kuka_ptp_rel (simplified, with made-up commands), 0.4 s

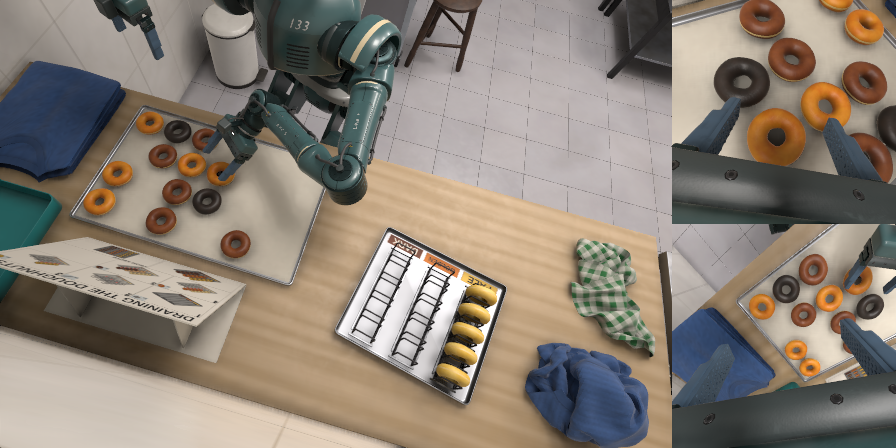R joints 140 42 -108 105 -51 97 -121, 377 -176 1107, 0 0 -100, 0 100 0, 110. L joints 85 29 -105 134 27 -81 -86, 407 21 857, 69 -25 -68, -34 -94 0, 86. Torso joints 307. Base. Camera 701 555 1738, -37 -19 -91, -62 78 9

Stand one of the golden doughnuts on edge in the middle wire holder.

R: PTP_REL {A1 -0.01, A2 0.06, A3 -0.01, A4 0.01, A5 -0.02, A6 0.00, A7 -0.04}
L: PTP_REL {A1 -0.55, A2 -0.25, A3 -0.52, A4 -0.42, A5 -0.85, A6 0.17, A7 0.23}
